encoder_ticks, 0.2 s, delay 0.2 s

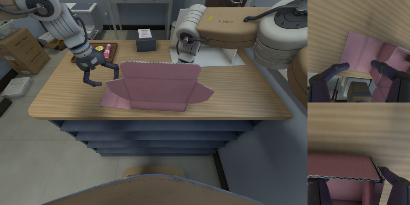R joints 103 -3 -121 53 -69 28 -118, 491 -115 860, 0 3 -100, -5 -100 -3, 48, tips 0 -32 130, 0 32 130. L joints 116 26 -112 89 -67 23 -95, 460 192 944, 6 -18 -98, 34 -92 19, 49, tips 0 37 137, 0 -29 131. Torso joints 452. Base. Head 0 54. Camera 98 1 1311, 58 0 -82, 0 -100 0
3219,2008,674,2655,1267,2366,705,48,0,-32,130,0,32,130,3365,2345,770,3059,1284,2308,970,49,0,37,137,0,-29,131,452,0,0,2048,2048,2668

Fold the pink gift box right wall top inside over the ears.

3214,2003,669,2649,1267,2364,706,46,0,-32,132,0,31,130,3316,2331,675,3007,1343,2314,673,34,0,31,135,0,-18,128,452,0,0,2048,2048,2668
